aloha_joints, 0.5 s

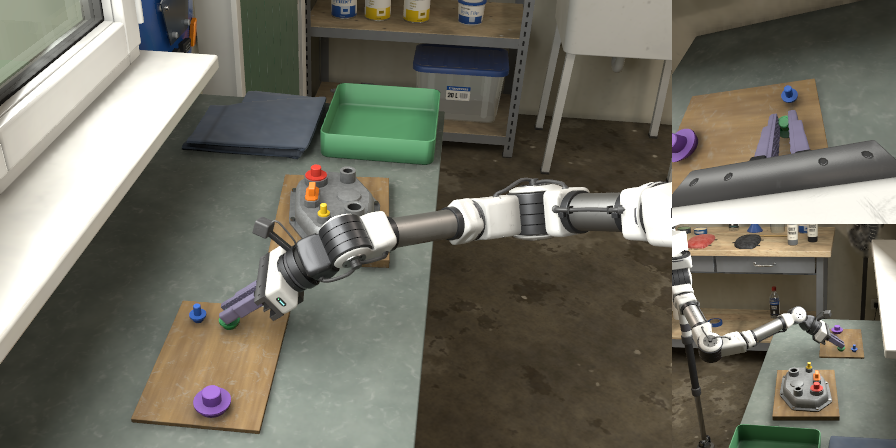R joints 41 61 -85 102 -148 55 38, 883 182 38, 72 36 -60, 44 -90 0, 14. Torso joints 576. Base. Camera 327 957 821, 36 -75 -55, -90 -44 1
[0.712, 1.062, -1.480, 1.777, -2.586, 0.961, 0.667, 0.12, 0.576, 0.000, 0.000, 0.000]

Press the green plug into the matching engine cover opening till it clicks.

[0.702, 1.102, -1.440, 1.801, -2.539, 1.006, 0.666, 0.00, 0.576, 0.000, 0.000, 0.000]
